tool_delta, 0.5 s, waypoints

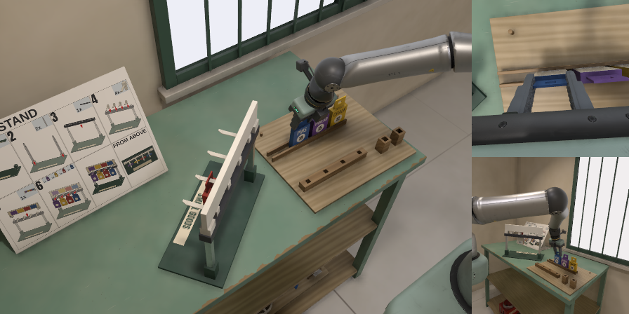R 176 879 869, -18 95 27, 84 0 55, 39. Camera 980, 0 76 65, 100 0 0

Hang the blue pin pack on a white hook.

R519486463496500513498
